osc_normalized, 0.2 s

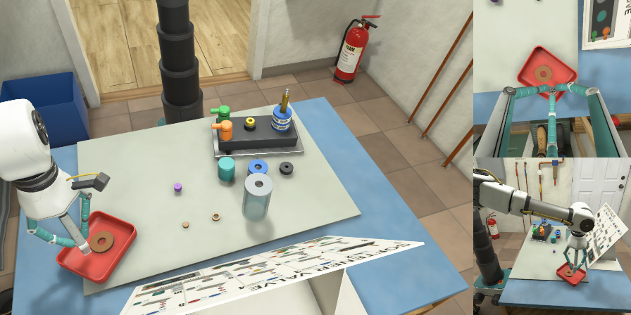R 690 -319 878, 0 -1 -100, 83 -56 0, 14, tips 0 -13 199, 12 7 199, -12 7 199. Base. Camera 1054 -147 1484, -61 23 -76, 30 95 5

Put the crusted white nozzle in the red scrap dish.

[0.001, -0.003, -0.005, 0.000, 0.000, 0.000, 1.00, 0.000, 0.000, 0.000, 0.000, 0.000, 0.000, 0.000, 0.000, 0.000, 0.000, 0.000, 0.000]
